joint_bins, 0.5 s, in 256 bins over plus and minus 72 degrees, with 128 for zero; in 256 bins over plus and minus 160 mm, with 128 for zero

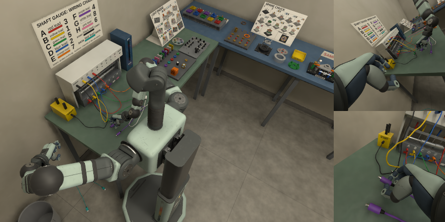R joints 103 21 25 126 -12 54 -12, 418 -48 895, 6 54 -84, 99 -13 -1, 2, tips 14 28 90, 15 48 91, 5 37 54, -8 34 49. L joints 169 45 -38 118 -38 -36 -70, 394 302 1102, 5 -41 -91, -67 66 -34, 14, tips 14 -21 90, 14 -58 91, 6 -37 62, -8 -34 55. Torso joints 808. Base. Camera -255 452 2106, 31 -54 -79, -81 -59 8

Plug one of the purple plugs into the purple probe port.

154 165 105 138 100 85 100 0 128 129 127 128 127 127 128 129 127 128 128 127 128 128 128 128 128 128 128 42 128 128 128 128 128 128 128 128 128 128 128 128 127 128 128 128
